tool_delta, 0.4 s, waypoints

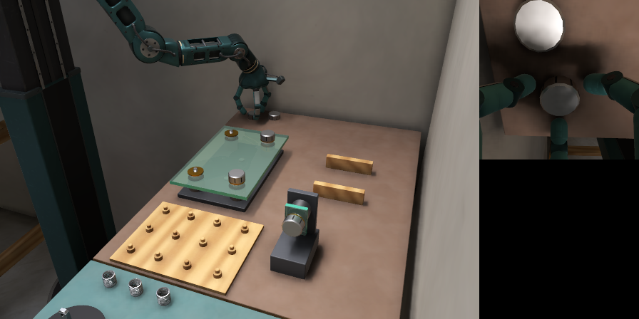R 29 597 1335, 0 100 0, -77 0 -64, 53, tips 0 -34 152, 31 18 152, -29 17 152. Base. Camera 619, -2 51 86, 100 3 0

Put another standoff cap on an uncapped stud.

R500500505500500500488t500507500i495497500m506497500 B500500500
